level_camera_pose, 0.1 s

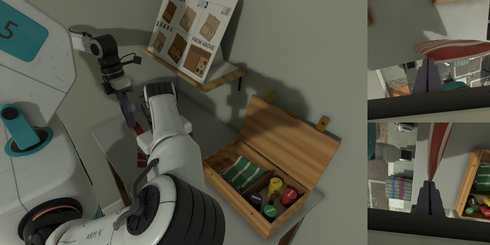R -66 541 425, -1 100 1, 81 0 58, 2. L -207 524 632, 16 96 -23, 56 -28 -78, 2. Base. Camera 818, -4 64 77, 100 5 0
R483635356499600501581500558002 L448631408516596477556472422002 B500500500

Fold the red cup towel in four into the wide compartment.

R484638356499600500581501558000 L449633409516596477556472422000
